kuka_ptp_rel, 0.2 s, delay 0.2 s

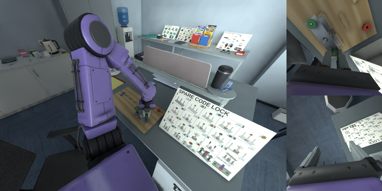R joints 152 27 59 75 12 -136 92, 461 -164 462, 0 0 -100, 0 100 0, 94. L joints 169 26 -24 131 -27 -37 -112, 345 399 86, 0 0 -100, 84 -55 0, 21. Torso joints 654. Base. Head 56 42. Camera 97 70 627, 42 62 -67, 83 -56 0

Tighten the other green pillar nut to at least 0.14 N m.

R: PTP_REL {A1 -0.01, A2 0.05, A3 -0.01, A4 0.01, A5 -0.02, A6 -0.01, A7 -0.03}
L: PTP_REL {A1 0.02, A2 0.00, A3 0.03, A4 0.00, A5 -0.11, A6 -0.01, A7 -0.13}
L: GRIP(35.5)
